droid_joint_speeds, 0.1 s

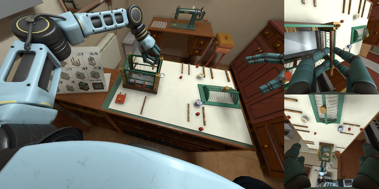R joints 102 64 -92 62 -53 97 -5, 522 -382 264, 3 59 -81, -99 -10 -11, 112, tips 19 -79 123, 19 79 122, -19 79 123, -19 -79 123. L joints 105 29 -106 71 132 -67 123, 570 55 218, -1 -52 -85, -1 -85 52, 5, tips 19 10 131, 19 -11 131, -19 -11 131, -19 10 131. Torso joints 737. Base. Head 14 57. Camera 122 15 563, 52 13 -84, 24 -97 0

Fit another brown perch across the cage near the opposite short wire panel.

[0.05, -0.24, -0.09, -0.61, -0.30, 0.25, -0.51, 0.00, 0.000, 0.000, 0.000, 0.000, 0.000, 0.000, 0.000, 0.000, 0.000, 0.000, 0.000, 0.000, -0.06, 0.05, 0.00, 0.04, -0.04, 0.05, -0.03, 1.00, 0.000, 0.000, 0.000, 0.000, 0.000, 0.000, 0.000, 0.000, 0.000, 0.000, 0.000, 0.000, 0.000, 0.000, 0.000, 0.00, 0.00, 0.00]
